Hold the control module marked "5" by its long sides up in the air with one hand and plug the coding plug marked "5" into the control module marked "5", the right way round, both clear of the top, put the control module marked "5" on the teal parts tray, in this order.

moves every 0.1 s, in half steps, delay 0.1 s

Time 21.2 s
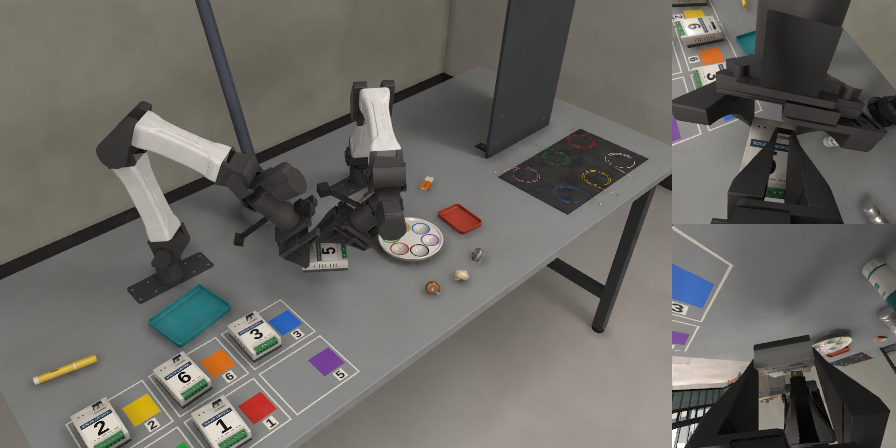C539 R481740517562577511482500598070 L482729519427569499487488598017

L490510497
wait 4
L496500501500500500500
L497496503497500497500
L496496505
L496496507497502497500
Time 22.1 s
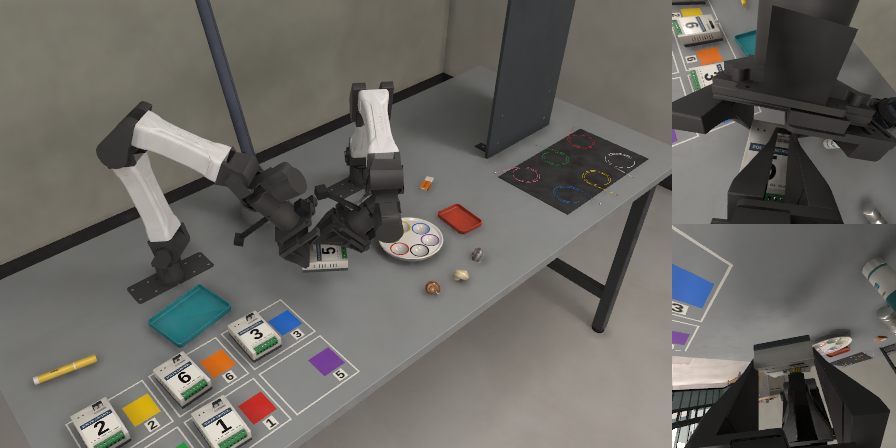C539 R481740517562577511482500598070 L481730519428569499487488598017

L496494507
L494494505
L496496505
L497498503
L499498504497500497500
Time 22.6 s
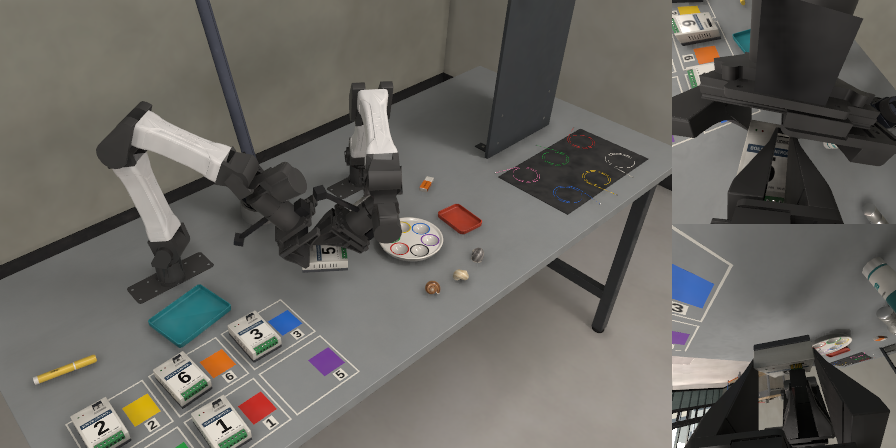C539 R481740517562577511482500598070 L480731519428569500488488599017

hold
L497494503
hold
hold
hold
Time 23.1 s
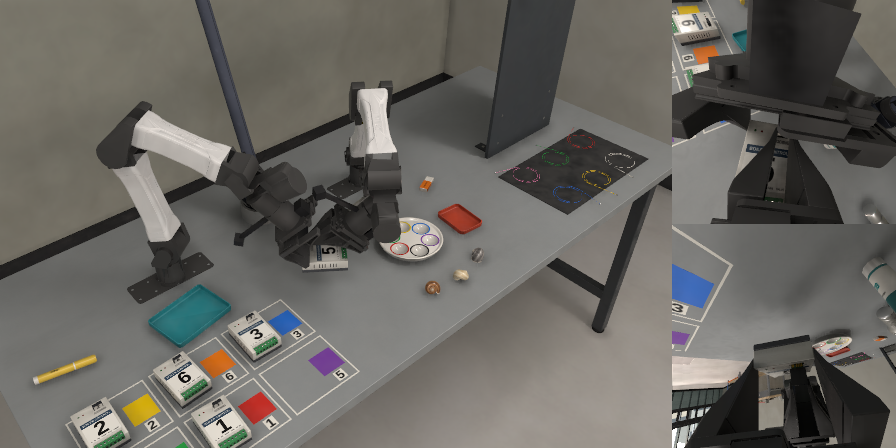C539 R481740517563577511483500598070 L480731520428570499488488599017

hold
R513486498 L501494502
R511488497500500494500 L504494501
R515486498498500493500 L503504503499500498500
R521480500499500489500 L503516505500500494500
R530466497496500484500 L506532506503502490500
R544450494495498475500 L512548508507502485500
R561430493494498465500 L517568512513502479500
R576408492493498456500 L524592516517504472500
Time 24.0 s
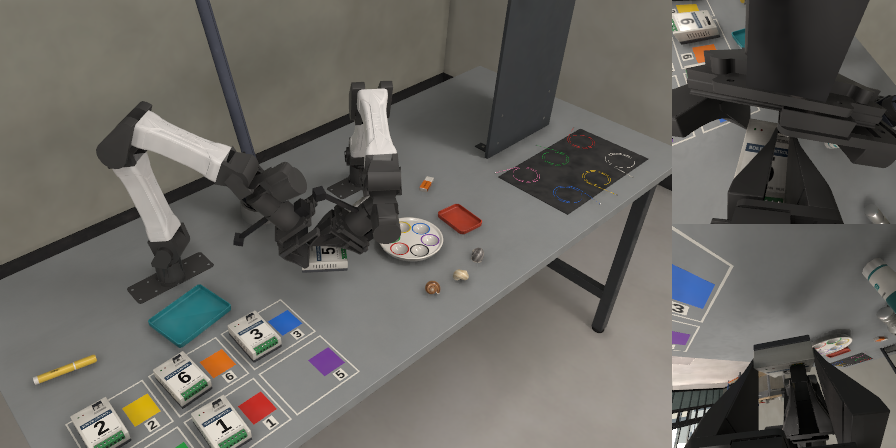C539 R481740517563577511482500598070 L480733520429570499488488599017

R591382490492498445500 L529614521523504465500
R597362490490496438500 L532628526527506460500
R599358491490496436500 L533632529
R599358491
R599358491490496436500
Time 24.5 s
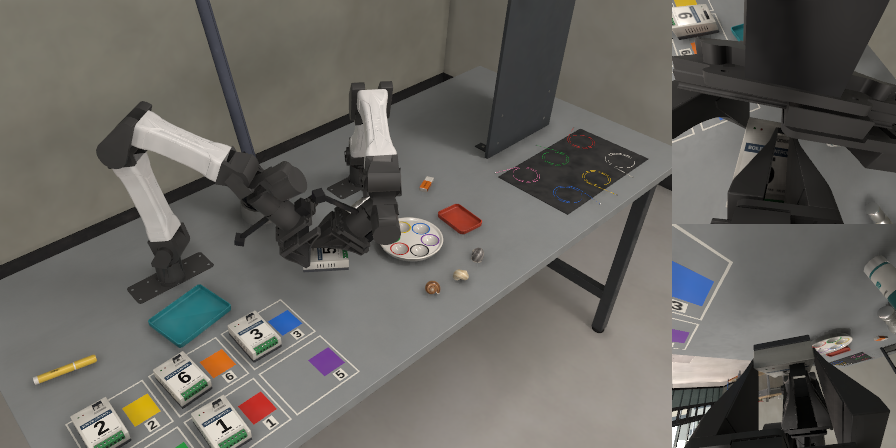C539 R481739516564576511483501598070 L481735520431572500488488599017

R597360492490496438500 L531624528
R584376492492496445500 L528608525524504468500
R571398494493496454500 L523590520518504474500
R559418497497498461500 L519572514514502481500
R549440498498498472500 L512554510512502489500
R533464502499498483500 L505530506506500495500
R518484503502500492500 L498508499501500502500
R516488503502500494500 L498504499501500502500
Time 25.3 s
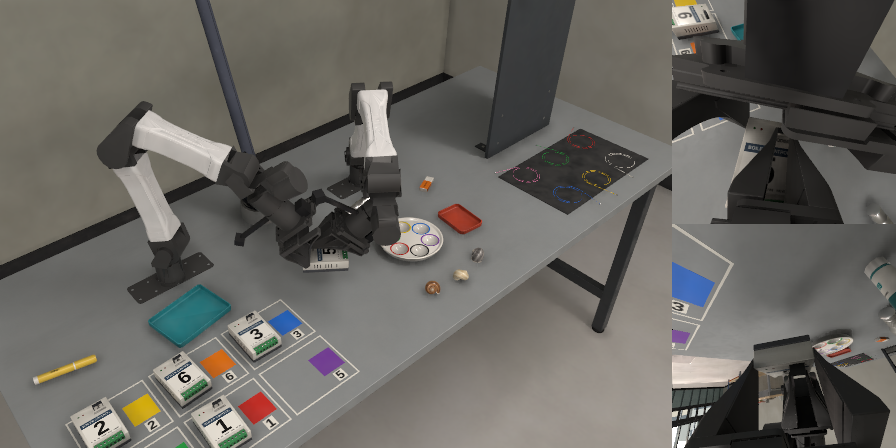C539 R481740517562577510483501598070 L481734520429571499488488599017

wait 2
R518486501
R521482500 L502510499
R538458499498498480500 L508534502507502492500
R557430497496498465500 L514562509512504481500
R578398492494496450500 L526596516520504470500
R597364490491496434500 L538628526527506460500
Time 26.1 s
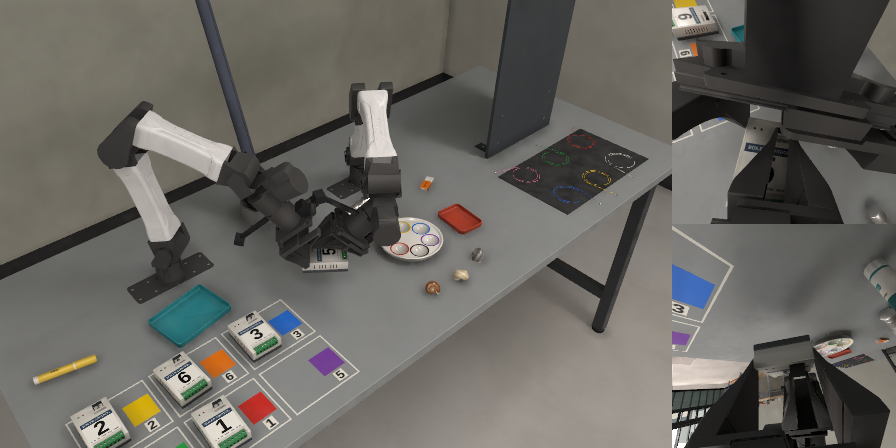C539 R481740517562578510483500599070 L481735520429571500488488599017

R613324486487494421500 L550660540534508450500
R624290484484494407500 L560684552539510441500
R624284484485492405500 L558684555541510441500
L558682555
hold
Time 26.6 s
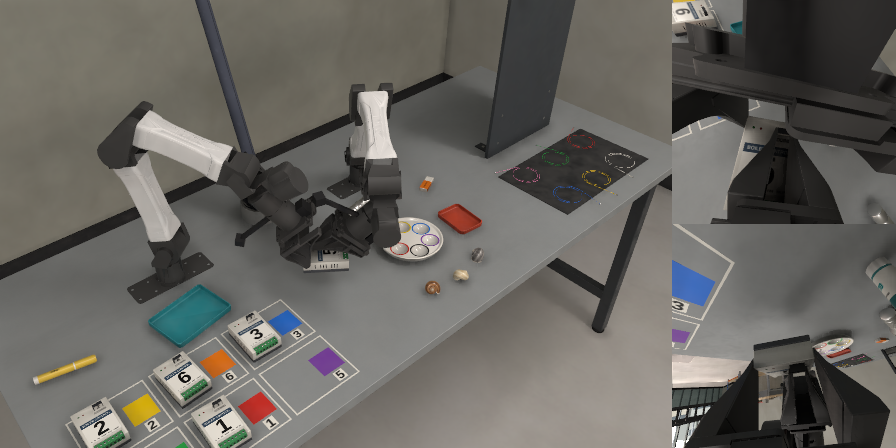C539 R482739516564577510483502598070 L481737520431572501488488598017

R621290489488494410500 L556676555538510443500
R609314492489494419500 L548652548534508450500
R595344491491496433500 L538626539527506458500
R580376493494496444500 L529600530523504467500
R566406495496498457500 L521576521518504476500
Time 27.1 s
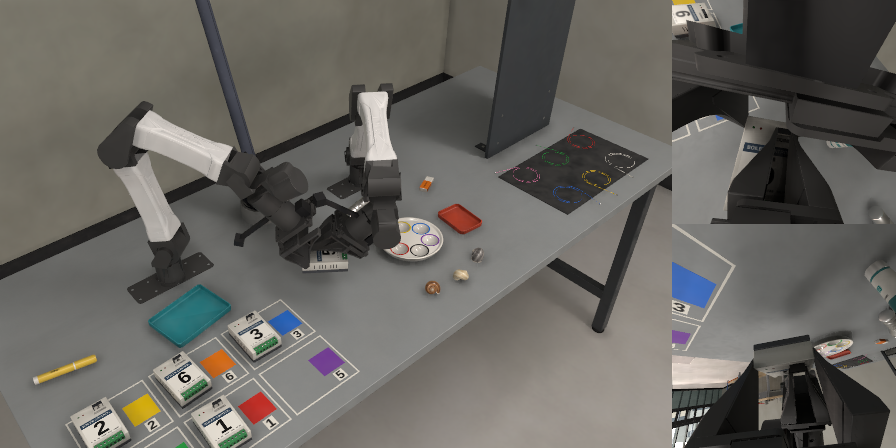C539 R481740516562578510482501598070 L480737520429570500488487598017

R555426498498498466500 L516556515512502481500
R540444498499500475500 L509538511508502488500
R525462499501500484500 L505520506504502493500
R514478502503500490500 L499506502501500498500
R511480504502500492500 L499504502
R511480504 L502504501501500498500
hold
L499504502
R510482501 L499502502
R499494504502500499500 L497490497497500503500
R488504507503500505500 L494476494495498509500
R486506506 L494474494
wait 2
R488506505 L494478494
R499494502502500499500 L497490497497500503500
R510484501502500494500 L501502498501500498500
R512482502500500492500 L502504499
hold
L501504498
hold
L502504499501500498510
L502504499501500498507
hold
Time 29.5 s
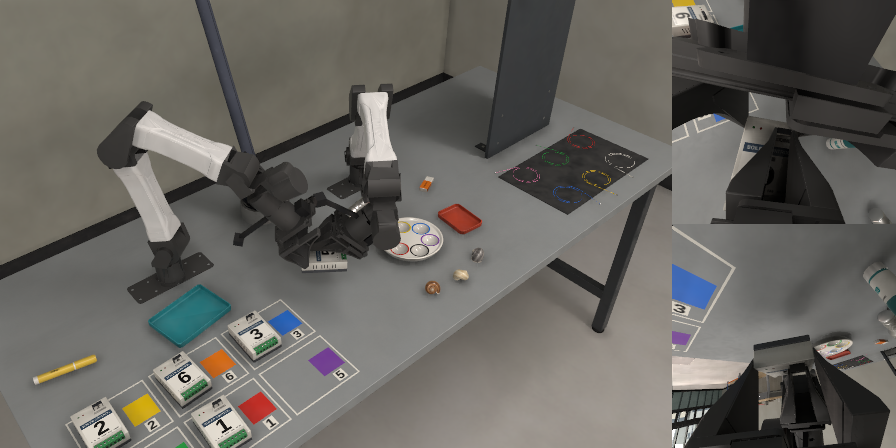C539 R480740517561578511482501598070 L480736520427569500488487598027

hold
L502504499
L511504499
L523502501
L542494500501496498500
R510482501 L561484500498492499500
R504480499499508491500 L580478497496486499500
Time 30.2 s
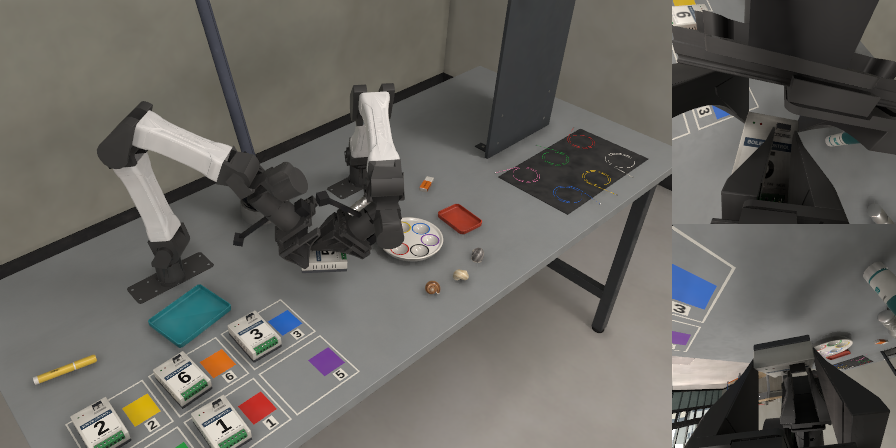C539 R480740517561578511482501598070 L483735520427569500487487598024

R497480497499516491500 L594470495494480498500
R486482491497530491500 L602460489490474497500
R477488487499540491500 L599454484489474496500
R471492485498546493500 L581458487489478496500
R470494482500548494500 L559468491490484497500
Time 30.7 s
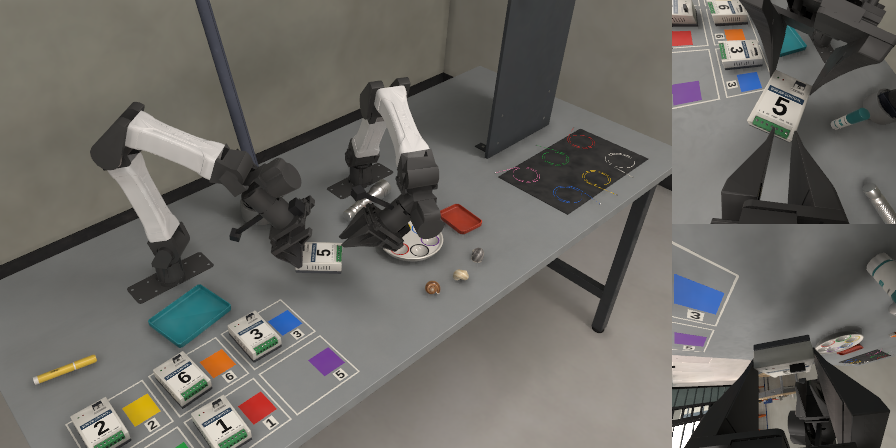C539 R477739515563578501496502600070 L501732519428569488473488596024

R471494485497548495500 L535476496
R469494484497548495500 L518480497
R469496484497548495500
R467498484499550496500 L502482499496498499500
R465498483499550496500
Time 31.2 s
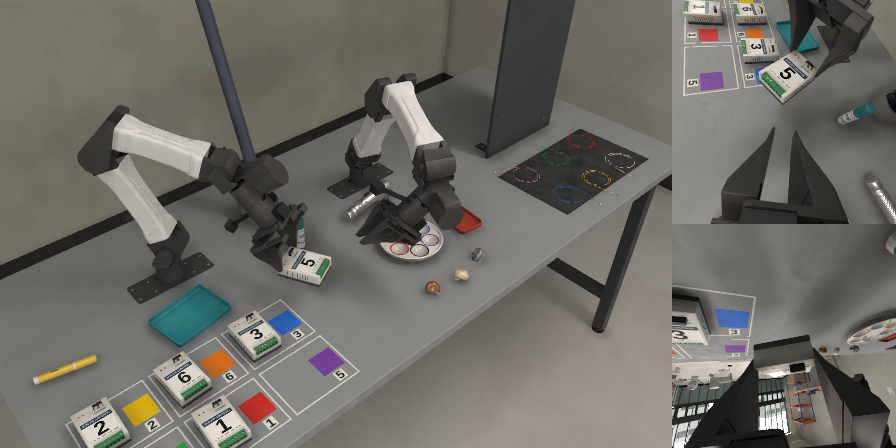C539 R468740512558578477534503594070 L509729518430569481466491594024

R464498483497550495500
R463498484497550495500
R463498484497550495500
R465496483497550495500
R465496483495550494500
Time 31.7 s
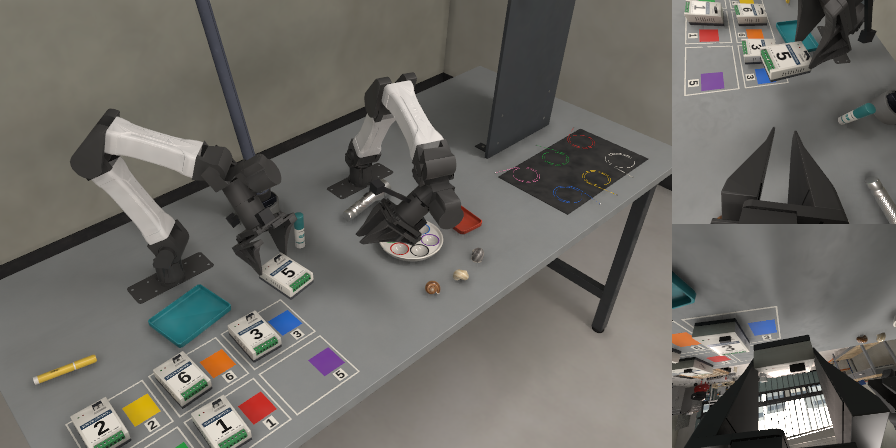C539 R460741509547578460562503578070 L509729518430569481466491594024

R466498481495550496500
R466498481494550498500
R466500481496550501500
R466500481496548501500
R474494482494542498500
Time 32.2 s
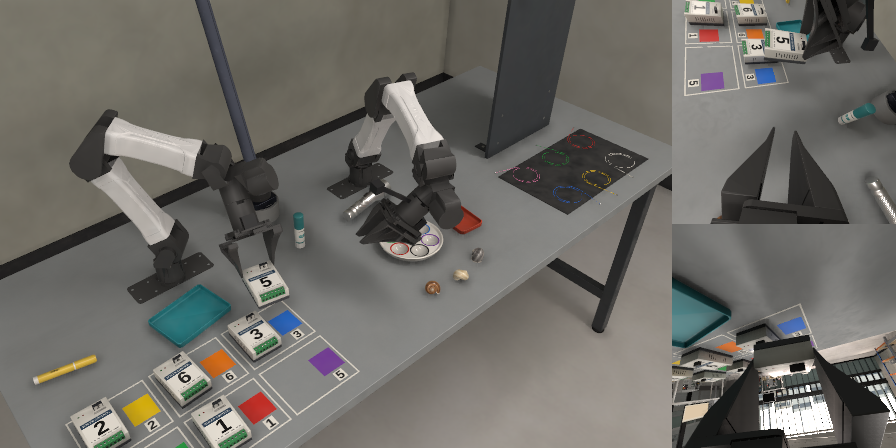C539 R451743507529579445586505551070 L509729518430569481466491594024

R482490484493534496500
R486488483493530496500
R484490483495530496500
R476494484495534496500
R463498484492542498500
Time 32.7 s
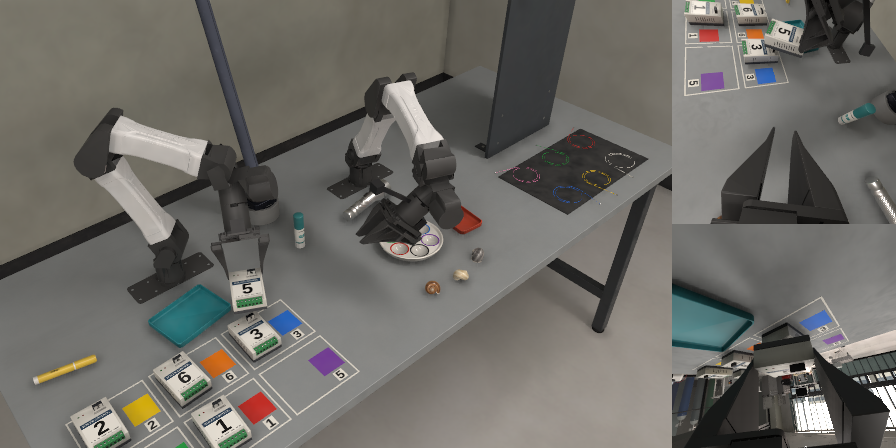C539 R445744505512579439596507528070 L509729518430569481466491594024

R455504484492548500500
R448510484493550502500
R444514485493550502500
R441516486493548504500
R443516489494548505500
